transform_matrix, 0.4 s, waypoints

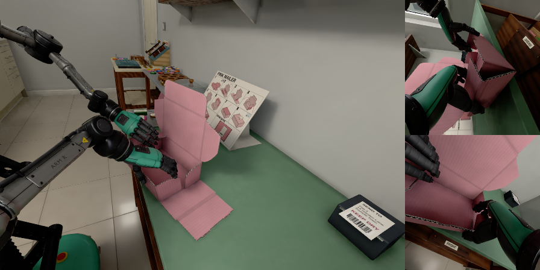R 463 -113 60, 11 -1 -99, 99 1 11, 70, tips 20 21 126, 21 103 124, 4 108 123, -12 107 121, -29 105 102. L 489 85 70, 69 0 -73, -20 96 -19, 81, tips 15 0 126, 21 -95 126, 4 -98 125, -13 -95 122, -28 -95 107. Base. Camera 375 -544 457, 43 76 -49, 89 -44 9
right matrix: -0.005 0.994 0.105 0.463 1.000 0.006 -0.014 -0.113 -0.015 0.105 -0.994 0.060; gripper: 0.070; thumb: 0.020 0.021 0.126; index: 0.021 0.103 0.124; middle: 0.004 0.108 0.123; ring: -0.012 0.107 0.121; little: -0.029 0.105 0.102
left matrix: -0.698 -0.203 0.687 0.489 -0.275 0.961 0.004 0.085 -0.661 -0.186 -0.726 0.070; gripper: 0.081; thumb: 0.015 0.000 0.126; index: 0.021 -0.095 0.126; middle: 0.004 -0.098 0.125; ring: -0.013 -0.095 0.122; little: -0.028 -0.095 0.107
base: 0.000 0.000 0.000

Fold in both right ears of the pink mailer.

right matrix: -0.004 0.994 0.109 0.463 1.000 0.006 -0.017 -0.112 -0.018 0.109 -0.994 0.062; gripper: 0.068; thumb: 0.021 0.023 0.126
left matrix: -0.611 -0.341 0.714 0.490 -0.456 0.889 0.035 0.087 -0.647 -0.305 -0.699 0.079; gripper: 0.054; thumb: 0.015 -0.010 0.125; index: 0.021 -0.088 0.126; middle: 0.004 -0.094 0.125; ring: -0.013 -0.091 0.122; little: -0.028 -0.093 0.108
